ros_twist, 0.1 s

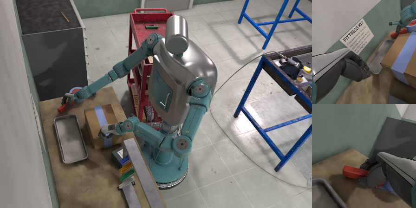R 620 -394 30, 47 8 -88, 17 -99 0, 16, tips 16 31 124, 26 60 125, 5 64 126. L 521 90 230, 10 -16 -98, -84 51 -17, 4, tips 15 -37 124, 22 -56 125, 4 -56 125. Base. Camera 854 954 1526, -40 -55 -73, -86 49 11

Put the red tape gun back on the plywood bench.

right_twist: {linear: {x: 0.006, y: 0.005, z: 0.009}, angular: {x: 0.01, y: -0.01, z: -0.40}}
right_gripper: {position: 0.001}
right_thumb: {thumb_x: 0.000, thumb_y: 0.000, thumb_z: 0.000}
right_index: {index_x: 0.000, index_y: 0.000, index_z: 0.000}
right_middle: {middle_x: 0.000, middle_y: 0.000, middle_z: 0.000}
left_twist: {linear: {x: 0.000, y: 0.000, z: 0.000}, angular: {x: 0.00, y: 0.00, z: 0.00}}
left_gripper: {position: 0.004}
left_thumb: {thumb_x: 0.000, thumb_y: 0.000, thumb_z: 0.000}
left_index: {index_x: 0.000, index_y: 0.000, index_z: 0.000}
left_middle: {middle_x: 0.000, middle_y: 0.000, middle_z: 0.000}
cmd_vel: {linear: {x: 0.000, y: 0.000}, angular: {z: 0.00}}
